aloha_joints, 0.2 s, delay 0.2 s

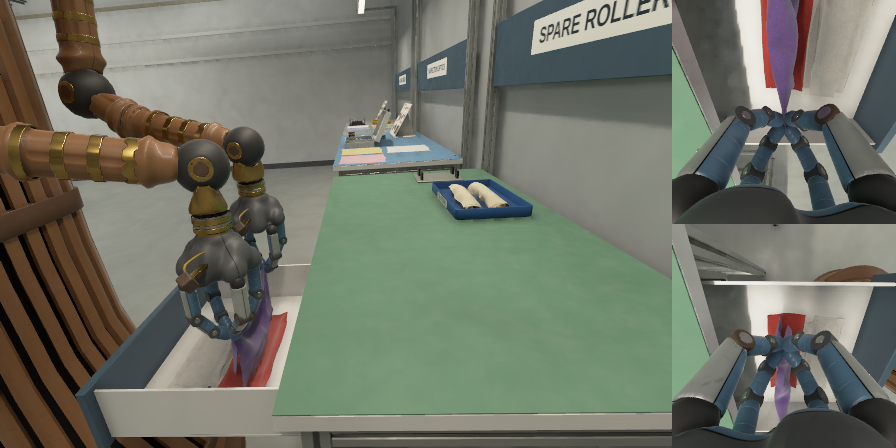R joints -18 -9 -3 87 -4 -79 -115, 419 -122 820, 0 -6 -100, -72 69 -4, 4, tips 0 -12 176, 10 -1 174, 2 11 175, -13 0 176. L joints 18 -12 -31 88 -9 -78 61, 415 118 821, 0 5 -100, -69 -72 -3, 4, tips 0 14 176, 12 0 175, 1 -9 173, -10 1 174. Torso joints 700. Base. Camera 660 -610 1186, -9 93 -34, 100 7 -7
[0.312, -0.205, -0.543, 1.529, -0.158, -1.368, 1.062, 0.02, 0.000, 0.014, 0.176, 0.012, 0.000, 0.175, 0.001, -0.009, 0.173, -0.010, 0.001, 0.174, -0.315, -0.165, -0.054, 1.526, -0.065, -1.378, -1.999, 0.02, 0.000, -0.012, 0.176, 0.010, -0.001, 0.174, 0.002, 0.011, 0.175, -0.013, 0.000, 0.176, 0.700, 0.000, 0.000, 0.000]

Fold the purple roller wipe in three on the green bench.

[0.310, -0.217, -0.537, 1.530, -0.165, -1.359, 1.061, 0.00, 0.000, 0.007, 0.172, 0.003, 0.000, 0.169, 0.000, -0.001, 0.169, -0.001, 0.000, 0.169, -0.316, -0.175, -0.056, 1.525, -0.065, -1.368, -1.994, 0.00, 0.000, -0.006, 0.172, 0.001, 0.000, 0.168, 0.000, 0.000, 0.168, 0.000, 0.000, 0.168, 0.700, 0.000, 0.000, 0.000]
